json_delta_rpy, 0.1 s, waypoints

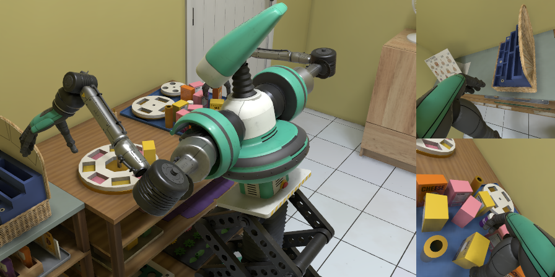R 464 -401 871, 0 0 -100, 83 56 -1, 75, tips 15 2 124, 24 92 125, 7 92 125, -10 40 66, -22 39 60. L 359 490 1088, -1 0 -100, -81 -59 1, 96, tips 15 12 123, 21 -106 124, 4 -106 125, -13 -107 122, -28 -104 102. Base. Camera -585 1079 1753, 51 -69 -52, -80 -60 2

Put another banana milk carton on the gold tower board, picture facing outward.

{"right": {"position": {"x": 1.2, "y": -0.1, "z": -17.7}, "rotation": {"roll": 0.0, "pitch": -0.2, "yaw": 0.0}, "thumb": {"thumb_x": 0.1, "thumb_y": 1.0, "thumb_z": 0.0}, "index": {"index_x": 0.0, "index_y": -0.8, "index_z": 0.0}, "middle": {"middle_x": 0.0, "middle_y": -0.1, "middle_z": 0.0}, "ring": {"ring_x": -0.1, "ring_y": 0.2, "ring_z": -0.6}, "little": {"little_x": 0.2, "little_y": 0.0, "little_z": 0.1}}, "left": {"position": {"x": 0.1, "y": -0.2, "z": 0.0}, "rotation": {"roll": 0.2, "pitch": -0.3, "yaw": -0.1}}, "base": {"forward": -0.1, "left": 0.1, "turn_left": 0.0}}
